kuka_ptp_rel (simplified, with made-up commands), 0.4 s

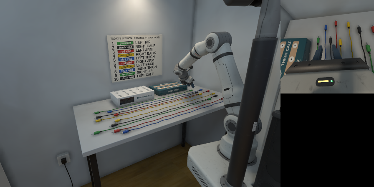R joints -5 23 102 -57 55 -67, 636 -105 77, 27 -66 -70, -95 -31 -8, 32. Torso joints 271. Base. Camera -399 573 427, 92 -22 -32, -24 -97 -4

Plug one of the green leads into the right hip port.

PTP_REL {A1 0.81, A2 4.37, A3 -1.70, A4 -7.80, A5 -4.58, A6 -2.87}
